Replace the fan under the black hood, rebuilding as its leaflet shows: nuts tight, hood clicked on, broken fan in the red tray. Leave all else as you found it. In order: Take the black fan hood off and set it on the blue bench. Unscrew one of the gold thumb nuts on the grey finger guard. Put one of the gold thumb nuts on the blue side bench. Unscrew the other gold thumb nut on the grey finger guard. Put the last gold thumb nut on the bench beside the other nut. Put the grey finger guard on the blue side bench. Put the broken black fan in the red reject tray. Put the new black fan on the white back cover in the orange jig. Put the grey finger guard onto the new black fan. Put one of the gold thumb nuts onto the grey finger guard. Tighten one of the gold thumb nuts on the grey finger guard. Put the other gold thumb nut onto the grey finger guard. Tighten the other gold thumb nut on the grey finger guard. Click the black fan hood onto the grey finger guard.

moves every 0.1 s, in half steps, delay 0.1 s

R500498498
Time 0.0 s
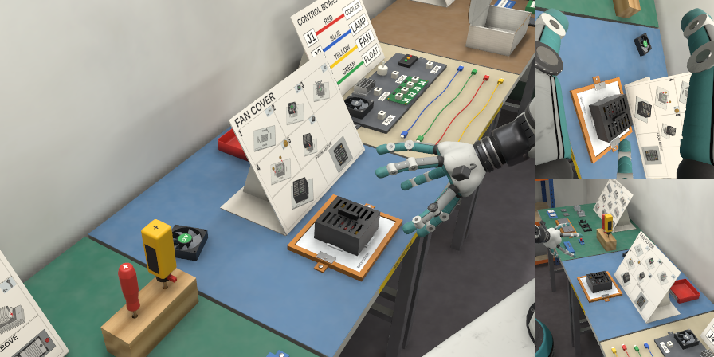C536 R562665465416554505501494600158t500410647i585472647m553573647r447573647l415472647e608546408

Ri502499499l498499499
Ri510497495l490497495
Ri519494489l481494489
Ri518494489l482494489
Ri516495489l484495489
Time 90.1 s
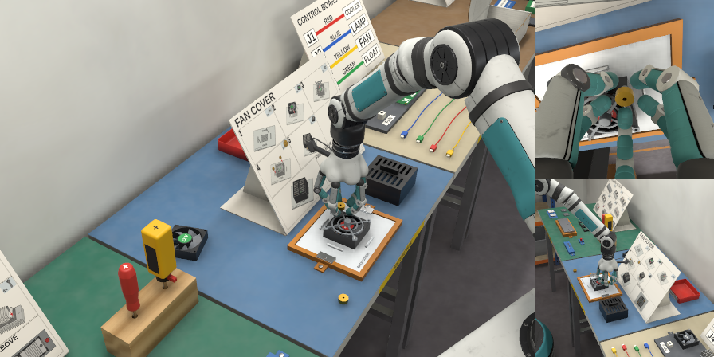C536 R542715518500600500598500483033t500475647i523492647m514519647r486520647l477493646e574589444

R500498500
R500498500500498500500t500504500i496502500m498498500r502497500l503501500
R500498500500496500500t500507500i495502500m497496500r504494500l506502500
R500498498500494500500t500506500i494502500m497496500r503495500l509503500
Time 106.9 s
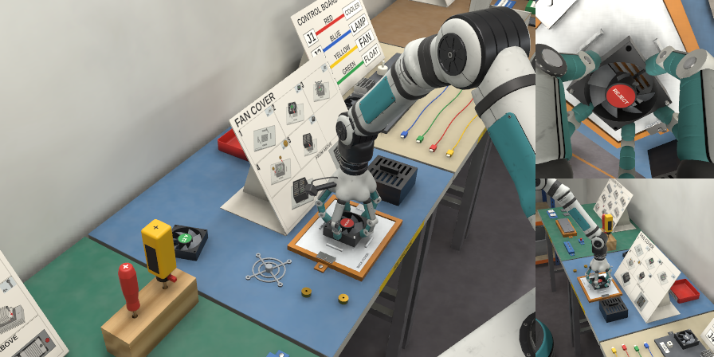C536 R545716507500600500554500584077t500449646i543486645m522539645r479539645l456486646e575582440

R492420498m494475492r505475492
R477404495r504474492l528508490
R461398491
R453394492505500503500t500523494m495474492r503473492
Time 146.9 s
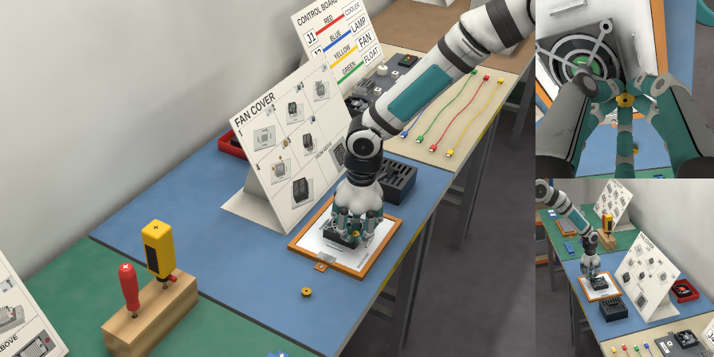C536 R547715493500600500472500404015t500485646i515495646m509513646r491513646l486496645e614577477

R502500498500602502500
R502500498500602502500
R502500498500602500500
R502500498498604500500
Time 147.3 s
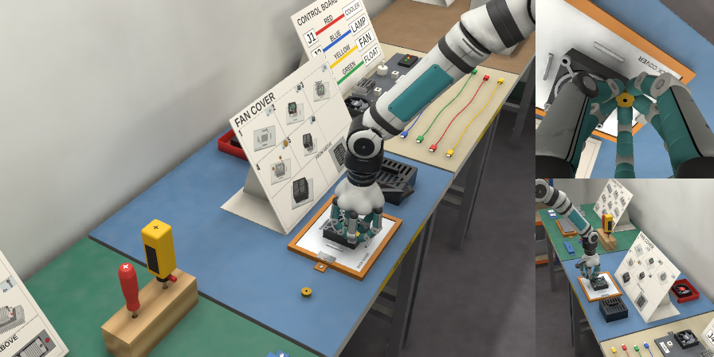C536 R548715493500600500408500460015t500485646i515495646m509513646r491513646l486495646e614577477

R502500498500604502500
R502500498500602500500
R502500498500602500500
R502500500500602502500
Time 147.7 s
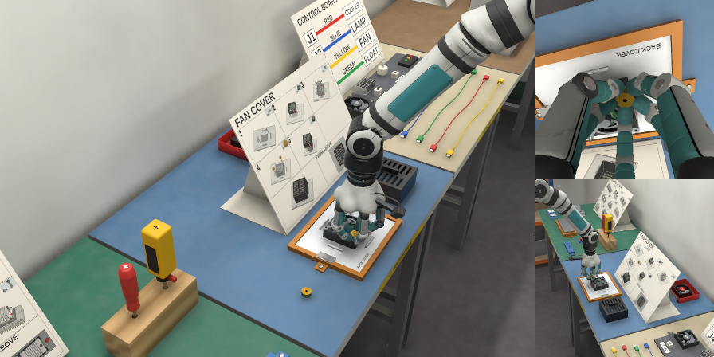C536 R548715493500600500407500537015t500485646i515495646m509513646r491513646l485495646e614577477

R502500498500602502500
R502500498500602500500
R502500500500602500500
R502500500500604502500t500510494r507490493l509502495
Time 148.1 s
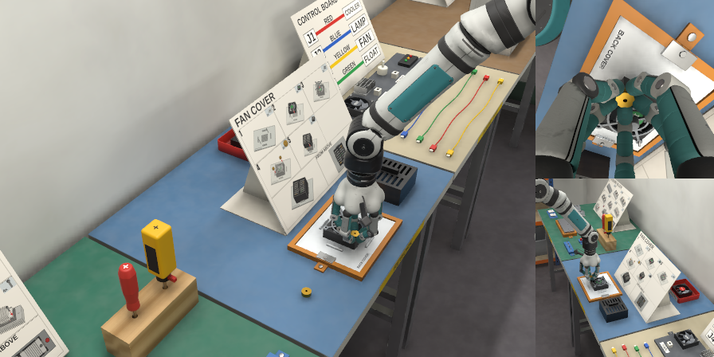C536 R548715493500600500451500587015t500485646i515495646m509513646r491513646l485495646e614577476

R502500500500604502500
R502500500500602500500
R502498500500602500500
R502498500500602502500
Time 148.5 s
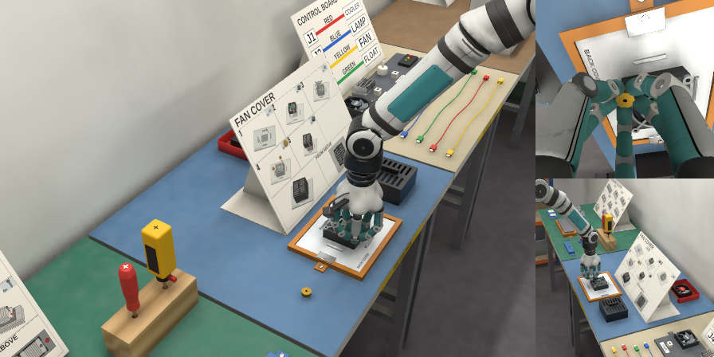C536 R547715493500600500536500593015t500485646i515495646m509513646r490513646l485496646e614577476

R502500500500602502500
R502500498500602500500
R502498498500602500500
R502500498500602500500
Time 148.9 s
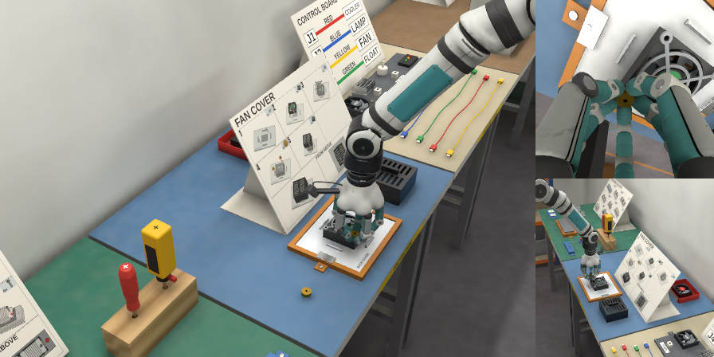C536 R547715493500600500591500541015t500485646i515495646m509513646r490513646l485496645e614577477

R502500500500594500500
R502498500500558500500
Rt500509495m492490493r509491493
hold
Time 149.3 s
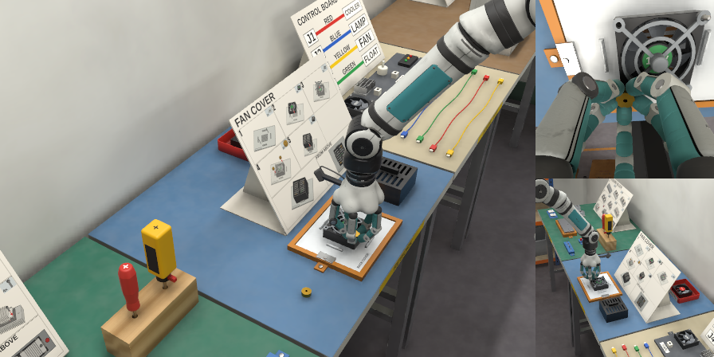C536 R547715493500600500600500496015t500485646i515495646m509513646r490513646l485496645e614577477

R502500498500500502500
hold
hold
R502498498500498500500t500507496i493505495m494493495r506493495l507501496
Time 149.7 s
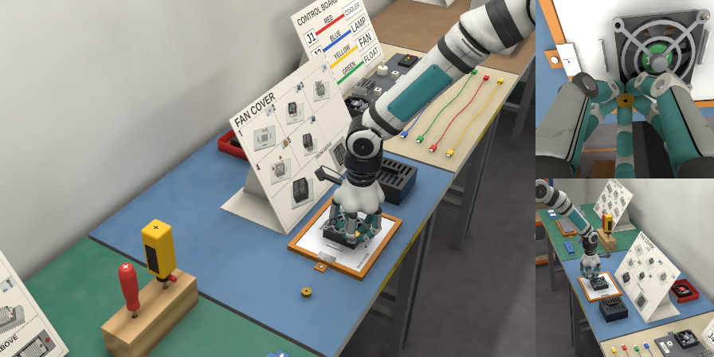C536 R547715493500600500600500496015t500486646i515495646m509513646r490513646l486496645e614577477

R504496499500494500500t500502499i497502499m498497499r502497499l502500499
R504496499500490500500t500499500i500499500m501500500r500501500l499500500
R502498500500482500500i501500500
R502498500500450500500m500501500r500501500l499500500
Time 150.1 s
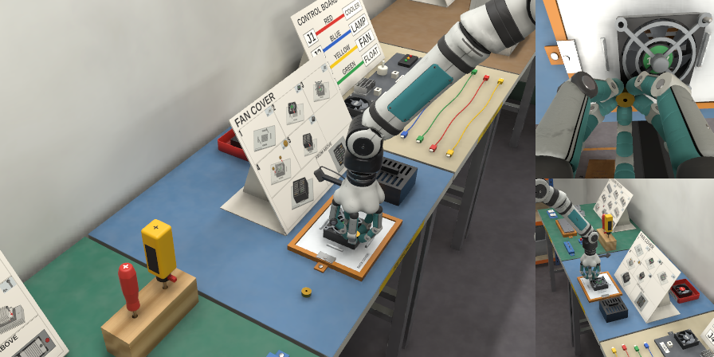C536 R547715493500600500600500505019t500484646i516495646m510514646r489514646l484495646e614577477

R502498500500416500500t500499500i501500500m500501500
R502498498500400500500t500497500i503499500m502502500r499502500l497499500
R502498498500398500500t500493499i505498500m505505499r496505499l494498500
R502498500500398500500t500494500i505498500r496505500l494498500
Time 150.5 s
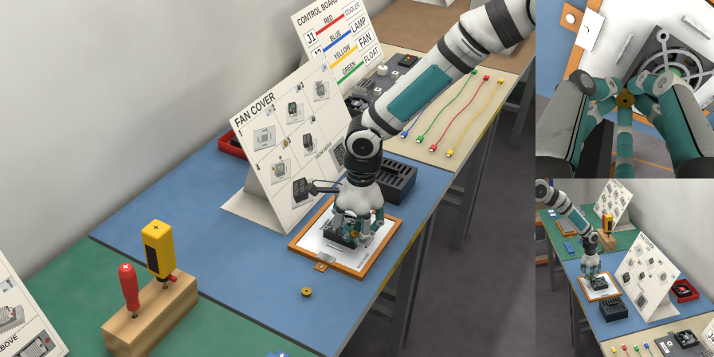C536 R547715493500600500573500568024t500480646i519494646m512517646r488516646l481494646e614577477

R502498500500398500500m503503501r498503501l496498501
R504498501500398500500t500498501i503499501m501501501r499501501
R504498499500396502500
R502496500500396502500
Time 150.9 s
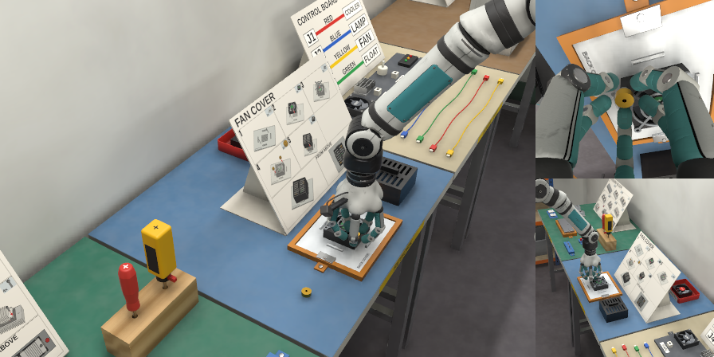C536 R547715493500600500502500600032t500476646i523493647m514520647r486520647l477492647e614577477

R502496500500398500500
R502498500500398498500
R502500498500398500500
R502498498500398500500
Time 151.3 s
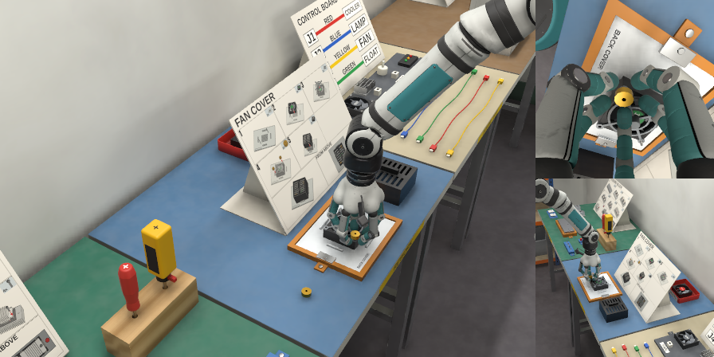C536 R547715493500600500438500579033t500476646i523493647m514520647r485519647l477492647e614577477

R502496500500398500500
R502498500500398500500
R502498498500398500500
R502498498500398500500
